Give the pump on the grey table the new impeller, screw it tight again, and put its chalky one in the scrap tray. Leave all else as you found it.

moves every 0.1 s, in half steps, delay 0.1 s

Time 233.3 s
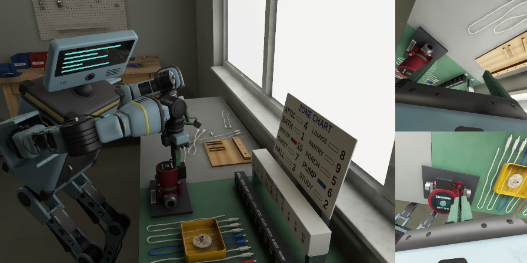C524 R474643504500600499560500420004e413592456 L473638572524594476571500570110e463607660

R502500501502454499500
R500500500
R498500501500498500500
hold
R500500500500492500500
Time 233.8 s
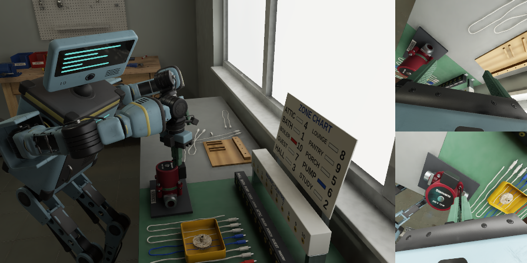C524 R475643504500600500580500440004e414593456 L473638572524594476571500570110e463607660

R500500500500456500500
R500500500500420500500
R502502501500402500500
R504502501500398500500
R504502501500398500500e502508501
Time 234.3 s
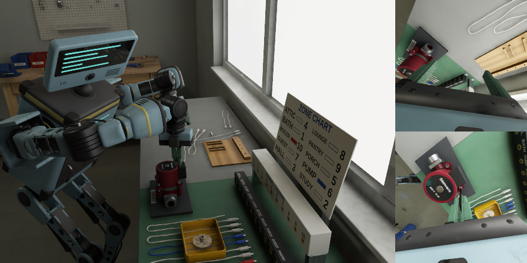C524 R475643504500600500600500497004e414595456 L473638572524594476571500570110e463607660

R504500501500398500500
R502500501500398500500
R503502503500398500500
R503502503500398500500
R501502504500398500500e503502503
